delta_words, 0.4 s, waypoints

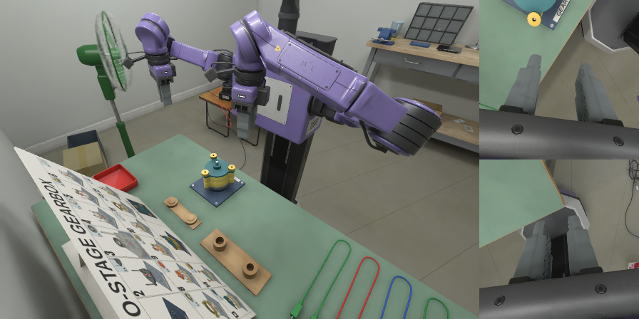R -245 349 732, 0 100 0, -53 0 85, 22. L 28 309 494, 0 100 0, 36 0 93, 39. Camera 501, 2 64 77, 100 -3 0

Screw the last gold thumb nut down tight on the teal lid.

done
